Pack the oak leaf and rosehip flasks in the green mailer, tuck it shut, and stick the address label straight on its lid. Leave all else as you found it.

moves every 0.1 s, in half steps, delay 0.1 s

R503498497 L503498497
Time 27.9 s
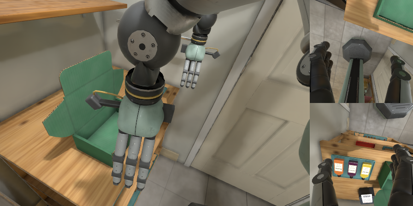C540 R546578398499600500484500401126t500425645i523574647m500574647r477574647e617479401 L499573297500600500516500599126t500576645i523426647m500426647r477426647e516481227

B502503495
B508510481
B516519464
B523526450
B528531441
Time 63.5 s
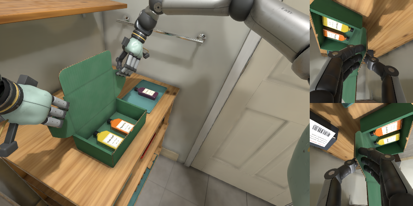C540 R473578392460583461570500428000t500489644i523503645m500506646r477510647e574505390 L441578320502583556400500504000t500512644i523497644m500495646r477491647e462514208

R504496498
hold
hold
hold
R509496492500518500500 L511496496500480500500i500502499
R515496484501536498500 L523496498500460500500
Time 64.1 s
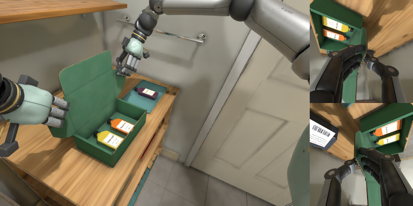C540 R473578392459583462568500427000t500489644i523502644m500506646r477510647e574505391 L441578320501583555400500502000t500512644i523497644m500495646r477491647e462514208

R522496479500544500500 L530498498500454500500
R519496477500544500500 L528498500500454500500e501494511
R513496477500544500500 L526498503500454500500
R509496476500542500500 L523498506500454500500
R507498475500542500500 L522500508500454500500
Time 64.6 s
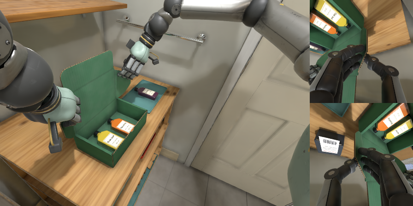C540 R477578388448583481534500406000t500489644i523502644m500505646r477509647e589509395 L448578321477583551408500460000t500512644i523498644m500495646r477492646e463513209

R506496474500542500500 L522500511500454500500
R504496473500540500500e494492498 L521498512500454500500
R502496473500540500500r500495497e483488496 L520498514500454500500e519472575
R500496472502542501500e474488494 L521500515502454501500e530452581
R500498472502542501500e465488492 L523502513502454501500t500491497i500503499r500506498e539446586
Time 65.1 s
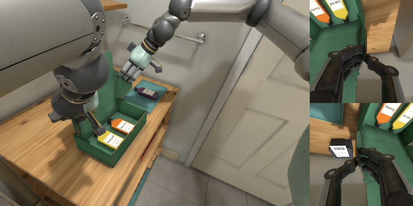C540 R478578383444583503494500400000t500489644i523503645m500505646r477507646e591508395 L452578324458583537434500425000t500512644i523497644m500495646r477493646e465509225

R500498472500542503500i500496498r500497499e459488490 L524504512503454503500e546450586
R501500470502542504500e456488487 L525506510503456505500e552456589
R505502468503540505500e453488485 L532512502505466509500e549466573
R508504468504536508500e455490486 L538520495507478513500e543476558
R518512471506522512500e478502495 L543528486507490516500i500505497m500505497r500503498e538482549
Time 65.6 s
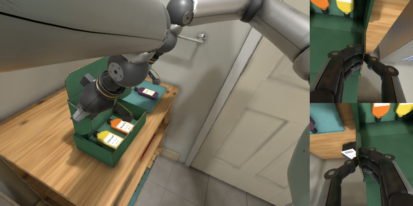C540 R479579377447581525456499410000t500489644i523503645m500505646r477507645e582505393 L459579326442578522466501406000t500512644i523496645m500496645r477495646e477496246

R530520476507510516500 L546538481506496518500e538486549
R538526479507504516500 L545544480506498518500i500506497r500501500e538498552
R538530482509500518500r500499500 L541548482506502518500e526522547
R534534481509498518500 L535550479505512519500e515534538
R532536480509496518500 L528548479500522518500
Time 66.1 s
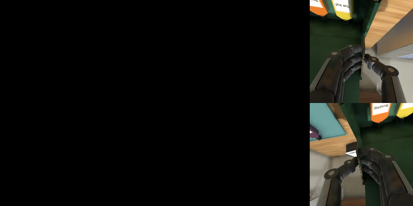C540 R488587372437569535450497414000t500488644i523503645m500505646r477507645e584510394 L469588322428565526467502406000t500512644i523496645m500496645r477495646e487494258

R530534483510486513500 L521544478496528517500
R527534489512478510500 L515540481495530516500i500508496m500504499
R525532495514472509500t500510496i500494497r500497499 L513538485493532515500
R523532498515468507500 L510538485491532514500r500499500
R516528500516468505500 L504528488492522509500t500496499i500505498m500502499r500499500
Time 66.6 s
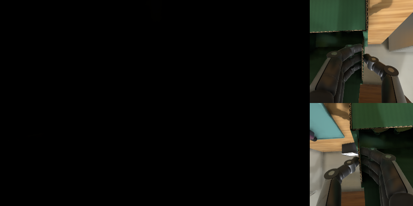C540 R494596370424558530465502406000t500488644i523505645m500505646r477505645e602523398 L473598319428554545443493418000t500512644i523493646m500496645r477496646e488500263

R513528500516468505500t500509497i500491496e560538492 L502516491495510503500t500501500i500502499m500500499
R510522500513476503500t500504499i500494498m500497499r500500499e543530494 L501508493i500502498m500500499
R509516502507488501500t500499500i500498499m500499500r500501500e518514497 Lt500502500i500503498r500499500
Ri500498499m500500499r500502501 Lt500502500i500503498m500501499r500498500
Rt500499500m500500499r500502501 Lt500502500i500502498m500500499
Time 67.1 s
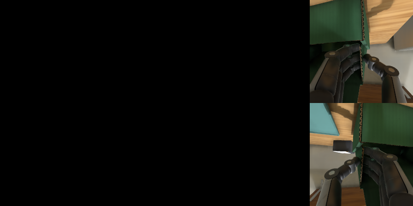C540 R496600369417552520483511402000t500488644i523511647m500506646r477504644e616531397 L474601318430553549438489422002t500513644i523489647m500493645r477495646e487502263

Rt500498500i500497499m500500499r500502501 Lt500506500i500498498m500495500r500494500
R503504500t500498500i500498498m500501500r500503500 L499498494499500502500t500509501i500491499m500488501r500487501
Rt500494500i500502498m500505500r500507500 Lt500512501i500487499m500483501r500485501
Rt500491500i500509498m500513500r500512501 Lt500508500i500488499m500488501r500488501
Rt500488500i500513498m500515500r500514501 Li500494500m500494501
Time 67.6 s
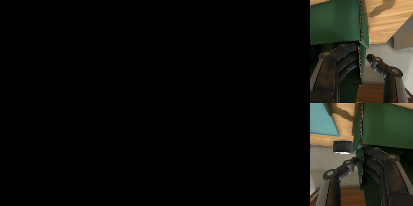C540 R496601370417552520483511402008t500485644i523513646m500510646r477509645e616531397 L473601317430553548438489422024t500522645i523480646m500480646r477482646e488502263

Rt500491500i500512499r500511501 Lt500501500i500499501
Rt500496501i500506501m500506501
Ri500501502
hold
hold
Ri500499500
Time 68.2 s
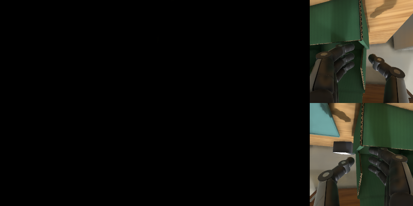C540 R497601370418553520483511402030t500476645i523524647m500524647r477522646e616531397 L473601318430553548438488422030t500525645i523477647m500477647r477477647e487502263

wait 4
R500498497
hold
hold
R503496497 L502496494498502499500
R517478495496494489500 L507478482493506489500
R531458494494490479500t500499500r500501501 L514460467487512481500t500499500i500501500m500501500r500501500e463432416
R538446495486494476500t500496500i500504500m500503500r500505501 L511450455482522478500t500495500i500505500m500505500r500505500e448422370
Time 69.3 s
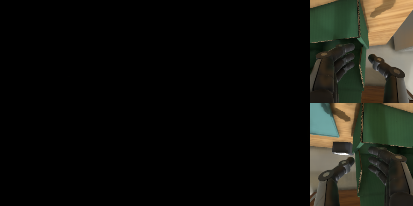C540 R499599370420557517487510401030t500476645i523523647m500524647r477522646e618529396 L474598315434558548435489425030t500525645i523477647m500477647r477477647e485499259

R535446498478500477500t500492500i500507500m500507500r500508500 L502450447481532476500m500505500e441432328
R527452502470510483500t500491500i500509500m500509500r500509500 L483456445482542478500t500495500i500505500m500505500r500505500e452448303
R516458503465520489500 L467464445481548482500t500495500i500505500m500506500r500505500
R510460503459526493500 L462466448484552485500t500495500i500505500m500505500r500505500
R510458503453530495500 L457472457484562492500t500495500i500505500m500506500r500505500e487530339
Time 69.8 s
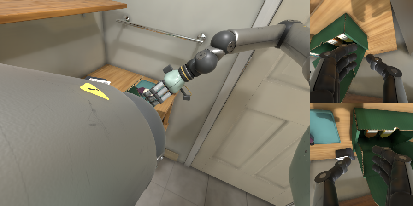C540 R506586369430571505480487403047t500467645i523532647m500532647r477532647e625523395 L471588301464577553412491454017t500519645i523483647m500484647r477484647e473483215

R512452504445534494500 L451476468483572502500t500495500i500505500m500506500r500505500e486558375
R512446504443536494500 L446486490487576515500t500495500i500505500m500506500r500505500e479576421
R510446503441536496500 L446498515494576529500t500495500i500505500m500506500r500506500e480560474
R504446498441536496500 L449506534500578538500t500495500i500505500m500506500r500506500e487526513
R497440495443538497500 L452506543501578542500t500495500i500505500r500506500
